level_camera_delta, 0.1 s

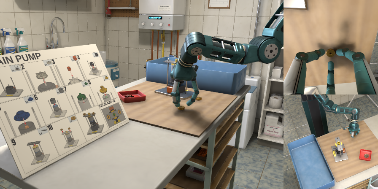R 162 328 1006, 0 100 0, 35 0 -94, 38, tips 0 -27 153, 23 13 152, -24 14 153. Base. Camera 371, 1 29 96, 100 -2 0

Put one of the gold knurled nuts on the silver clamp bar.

R500518501500500500499t500500500i500500501m500500500 B500500500
